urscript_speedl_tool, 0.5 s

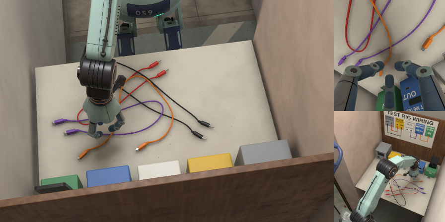R -180 1243 571, -7 99 -9, 49 -5 -87, 24, tips 0 -20 147, 17 10 146, -17 10 146. Base. Camera 1328, -1 90 45, 100 1 0

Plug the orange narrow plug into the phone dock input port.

speedl(in_tool([-0.009, 0.002, -0.014, 0.16, -0.34, -0.83]), a=5)
rq_move(212)
set_thumb([0.000, 0.000, 0.000])
set_index([0.000, 0.000, 0.000])
set_middle([0.000, 0.000, 0.000])
set_base([0.000, 0.000, 0.000])
